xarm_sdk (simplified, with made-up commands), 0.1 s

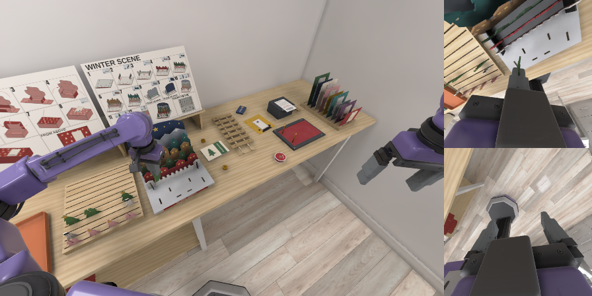R 400 -320 360, 0 0 -100, 0 -100 0, 94. L 461 311 168, -1 0 -100, -1 -100 0, 3. Base. Camera 128 13 702, 67 11 -74, 16 -99 0
right.set_servo_cartesian([400.0, -319.8, 360.4, 179.9, -0.3, -0.1])
right.set_gripper_position(850)
left.set_servo_cartesian([461.4, 311.4, 168.0, -179.9, 0.7, -0.6])
left.set_gripper_position(23)
base.move(0.0, 0.0, 0.0)

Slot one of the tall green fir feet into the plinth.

right.set_servo_cartesian([400.1, -320.2, 360.3, 180.0, -0.2, -0.1])
left.set_servo_cartesian([497.3, 245.3, 160.4, -179.9, 0.3, 17.9])
left.set_gripper_position(0)
base.move(0.2, 0.0, 0.0)
